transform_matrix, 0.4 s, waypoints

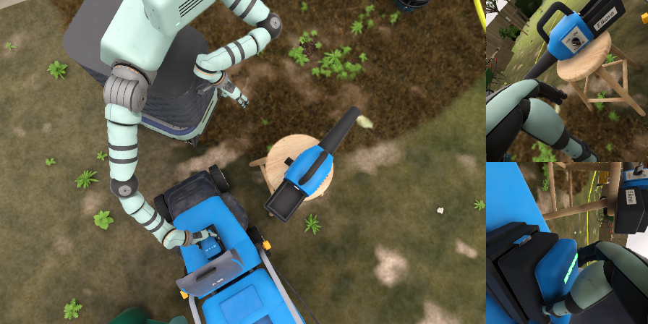R 540 -604 377, 50 -38 -78, 60 80 0, 62, tips 14 4 105, 17 78 106, 4 78 106. L 418 -38 595, 0 0 -100, -100 0 0, 81, tips 13 10 103, 18 -89 104, 3 -89 105. Camera 641 -420 1680, -8 16 -98, 92 40 -1
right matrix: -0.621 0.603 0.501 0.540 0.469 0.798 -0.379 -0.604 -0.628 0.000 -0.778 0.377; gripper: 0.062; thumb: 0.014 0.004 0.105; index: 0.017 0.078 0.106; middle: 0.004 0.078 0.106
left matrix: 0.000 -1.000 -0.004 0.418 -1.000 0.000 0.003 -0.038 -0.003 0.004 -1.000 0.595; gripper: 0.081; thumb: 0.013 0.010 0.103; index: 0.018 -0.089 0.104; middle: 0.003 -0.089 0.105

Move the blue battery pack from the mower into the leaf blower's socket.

right matrix: -0.620 0.602 0.503 0.537 0.468 0.799 -0.378 -0.601 -0.629 0.001 -0.777 0.414; gripper: 0.047; thumb: 0.017 0.051 0.092; index: 0.016 0.048 0.103; middle: 0.004 0.061 0.104
